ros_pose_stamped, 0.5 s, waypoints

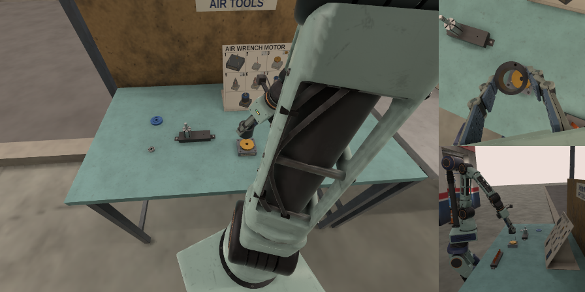R 373 -197 146, 42 10 -90, 21 -98 -1, 57. Camera -12 102 624, 57 -27 -78, -43 -90 0
pose: {position: {x: 0.3727, y: -0.1966, z: 0.1457}, orientation: {x: -0.970, y: -0.104, z: -0.218, w: 0.029}}
gripper: {position: 0.0571}

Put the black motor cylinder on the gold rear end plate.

pose: {position: {x: 0.3687, y: -0.2126, z: 0.1350}, orientation: {x: -0.972, y: -0.088, z: -0.215, w: 0.021}}
gripper: {position: 0.0452}
